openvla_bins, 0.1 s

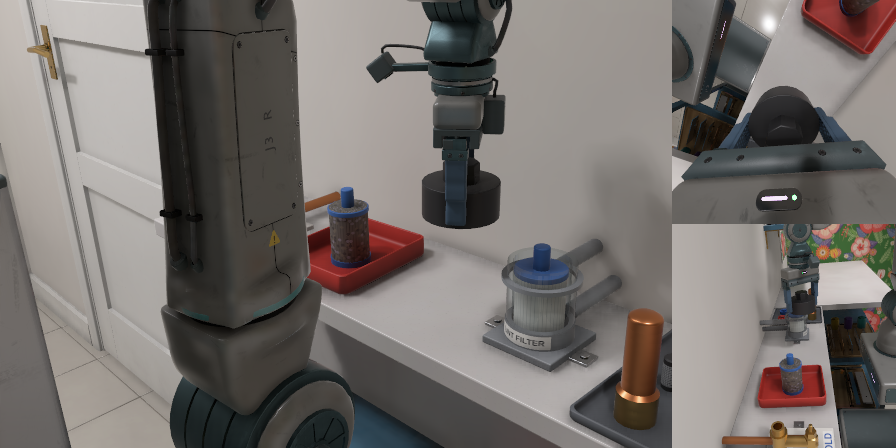R 138 -29 815, 5 92 38, 25 -38 89, 85. Camera 449, -6 -92 -38

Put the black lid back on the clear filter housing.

143 132 119 126 102 118 174
